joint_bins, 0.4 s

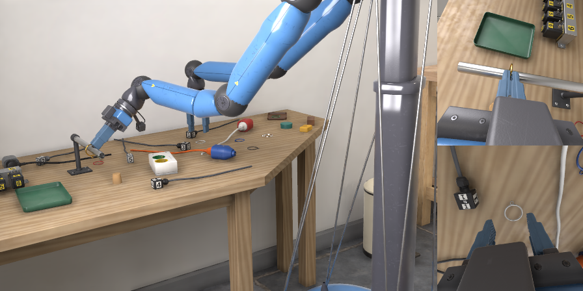R joints -1 41 51 0 -92 91, 664 -203 54, 0 0 -100, -100 0 0, 54. L joints -3 31 69 -43 -78 64, 701 330 131, 37 64 -67, 86 -50 0, 2. Torso joints 670. Base. Camera -458 1621 573, 48 -84 -27, -87 -48 -5

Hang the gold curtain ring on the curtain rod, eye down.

128 129 125 128 130 128 146 125 140 104 125 134 140 44 128 128 128 128
